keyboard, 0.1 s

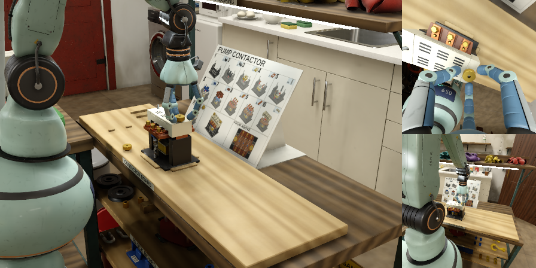R -55 418 1174, 0 100 1, 45 1 -89, 36, tips 0 -26 146, 23 13 147, -23 13 146. Base. Camera 589, 0 37 93, 100 0 0

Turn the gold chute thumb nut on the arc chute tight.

> q12
